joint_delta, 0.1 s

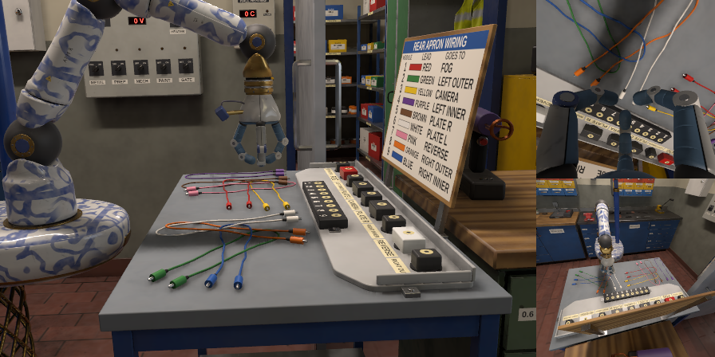R joints 2 24 -1 91 1 66 -95, 537 -23 992, -1 0 -100, -3 100 0, 24, tips 0 -20 133, 17 10 133, -18 10 133. Torso joints 494. Base. Camera 513 -1078 1203, 4 97 -22, 100 -4 -3

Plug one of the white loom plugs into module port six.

R485602514395494503500499t500500500i500500500m500500500 B500500500
